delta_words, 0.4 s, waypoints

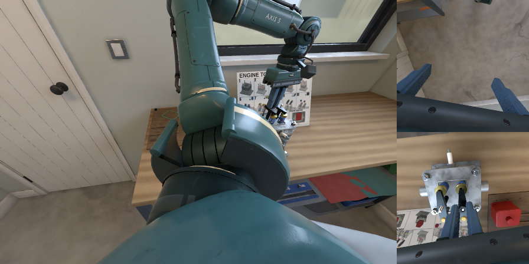R 271 229 435, 0 100 0, -95 0 -30, 14. L -459 230 -36, 0 100 0, -22 0 -98, 110. Base. Head -77 40. Camera 454, 0 64 77, 100 0 0

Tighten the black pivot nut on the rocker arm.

R right 1 cw 29 close 4 L right 0 B500500500 E501500
